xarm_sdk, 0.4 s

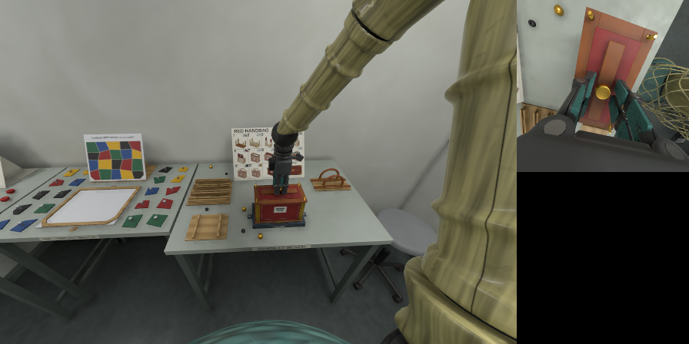R 622 -245 184, 1 -1 -100, -98 21 -1, 34. Base. Camera 135 -23 648, 78 -21 -59, -26 -97 0
arm.set_servo_cartesian([622.1, -245.2, 183.7, -179.6, -0.3, -101.9])
arm.set_gripper_position(262)
base.move(0.0, 0.0, 0.0)

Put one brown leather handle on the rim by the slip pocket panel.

arm.set_servo_cartesian([622.3, -246.9, 203.0, -179.6, -0.4, -101.9])
base.move(0.1, 0.1, 0.0)
